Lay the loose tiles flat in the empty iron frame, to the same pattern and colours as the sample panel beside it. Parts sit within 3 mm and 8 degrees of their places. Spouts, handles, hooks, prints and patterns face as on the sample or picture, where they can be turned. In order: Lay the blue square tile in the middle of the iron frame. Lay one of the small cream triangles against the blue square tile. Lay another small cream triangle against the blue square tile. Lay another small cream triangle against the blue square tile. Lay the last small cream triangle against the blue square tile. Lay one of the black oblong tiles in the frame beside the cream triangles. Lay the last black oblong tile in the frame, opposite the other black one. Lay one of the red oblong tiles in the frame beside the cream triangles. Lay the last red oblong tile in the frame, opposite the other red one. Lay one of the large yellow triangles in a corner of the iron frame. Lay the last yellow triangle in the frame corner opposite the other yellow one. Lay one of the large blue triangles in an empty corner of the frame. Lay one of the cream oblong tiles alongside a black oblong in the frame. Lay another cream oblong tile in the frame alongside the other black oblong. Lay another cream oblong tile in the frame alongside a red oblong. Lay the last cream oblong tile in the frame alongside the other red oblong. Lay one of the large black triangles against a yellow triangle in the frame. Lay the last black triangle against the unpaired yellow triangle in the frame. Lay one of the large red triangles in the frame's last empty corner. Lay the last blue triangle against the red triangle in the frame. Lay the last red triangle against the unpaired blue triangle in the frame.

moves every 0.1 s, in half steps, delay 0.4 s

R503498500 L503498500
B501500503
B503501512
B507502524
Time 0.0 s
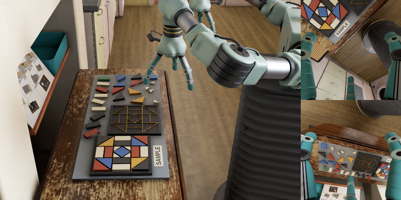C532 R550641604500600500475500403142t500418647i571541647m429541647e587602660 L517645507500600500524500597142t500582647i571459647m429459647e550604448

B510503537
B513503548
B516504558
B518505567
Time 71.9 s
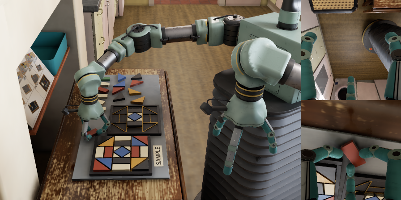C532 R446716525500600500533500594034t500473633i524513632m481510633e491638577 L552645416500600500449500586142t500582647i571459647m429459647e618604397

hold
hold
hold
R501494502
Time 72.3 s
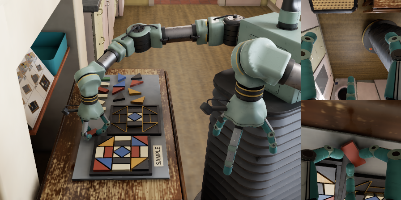C532 R446716525500600500533500594031t500476632i523513632m482508632e491638577 L552645416500600500449500586142t500582647i571459647m429459647e618604397

R501488502
R505478504500498500500
R510470507500494500500
R523466518500482500500
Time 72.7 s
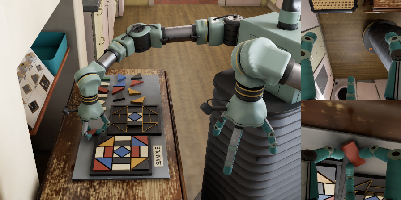C532 R446716525500600500533500594030t500477632i523513632m482508631e491638577 L552645416500600500449500586142t500582647i571459647m429459647e618604397

R538466532500470500500
R560466553500450500500
R579468569500436500500
R595478582499422498500
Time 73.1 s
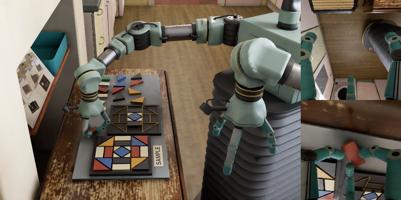C532 R447712526500600500529500596030t500477632i523513633m482508631e491635580 L552645416500600500449500586142t500582647i571459647m429459647e618604397

R599492584499420498500
R593504579499424498500
R578510565500436500500
R555512546502454499500
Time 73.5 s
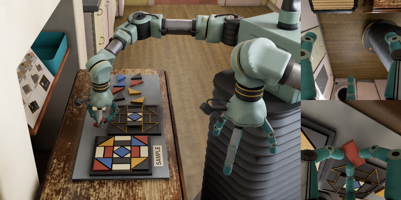C532 R459707537499600500494500600030t500477632i523513633m483508631e493630597 L552645416500600500449500586142t500582647i571459647m429459647e618604397

R535510529502472499500
R517506513502486499500
hold
R503498500
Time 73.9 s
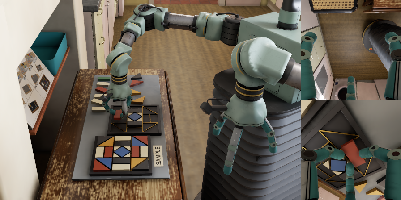C532 R474708549499600499454500589030t500477632i523513633m483508631e498629613 L552645416500600500449500586142t500582647i571459647m429459647e617604397

hold
hold
R503500500
R501506502
